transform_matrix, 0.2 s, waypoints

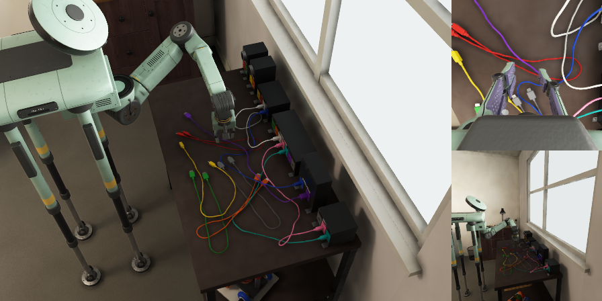R 578 -168 76, 8 23 -97, 98 -21 3, 44. Base. Camera 218 -1357 1483, 19 61 -77, 95 -32 -3
matrix: 0.199 0.977 0.076 0.578 0.951 -0.211 0.228 -0.168 0.239 0.027 -0.971 0.076; gripper: 0.044
base: 0.000 0.000 0.000

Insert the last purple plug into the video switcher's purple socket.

matrix: -0.027 1.000 0.012 0.560 0.970 0.023 0.241 -0.114 0.241 0.018 -0.970 0.072
